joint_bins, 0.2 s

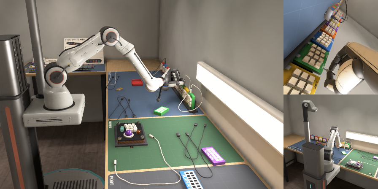R joints -15 51 93 -8 -68 -52, 867 279 135, 100 0 -5, 0 100 6, 0, tips 26 54 155, 26 76 157, 9 64 89, -15 62 79, -32 60 72. Torso joints 498. Base. Camera 350 -1356 659, 12 93 -35, 99 -13 1

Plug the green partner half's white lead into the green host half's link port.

128 126 129 127 129 128 1 128 128 128 128 128 128 128 128 128 128 128 128 128 128 128 128 128 128 128
